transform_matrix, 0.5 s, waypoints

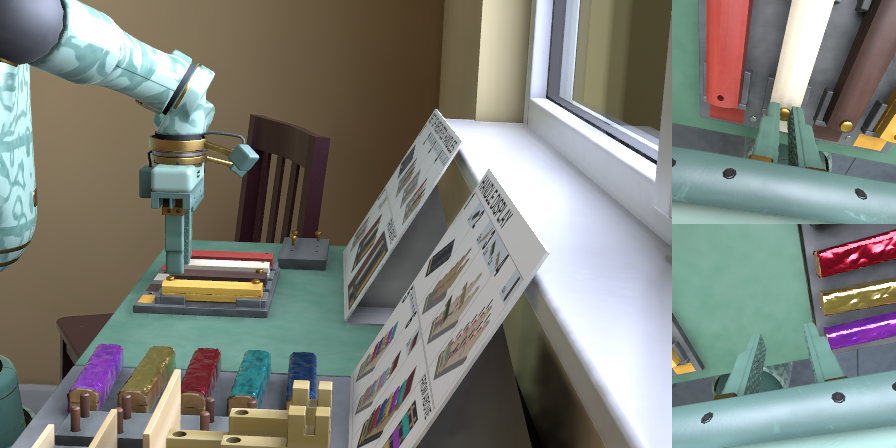R 338 -328 127, 0 0 -100, -23 -97 0, 39. L 373 12 55, 0 0 -100, -23 -97 0, 10. Camera 235 -1672 460, 21 95 -21, 98 -21 4
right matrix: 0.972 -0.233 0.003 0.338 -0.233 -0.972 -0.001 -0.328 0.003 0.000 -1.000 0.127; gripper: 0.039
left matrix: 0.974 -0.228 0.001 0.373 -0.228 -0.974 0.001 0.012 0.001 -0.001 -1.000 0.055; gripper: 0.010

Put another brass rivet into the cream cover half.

right matrix: 0.972 -0.233 0.002 0.338 -0.233 -0.972 -0.001 -0.328 0.002 0.000 -1.000 0.127
left matrix: 0.972 -0.236 0.001 0.373 -0.236 -0.972 0.001 0.012 0.000 -0.001 -1.000 0.054; gripper: 0.025
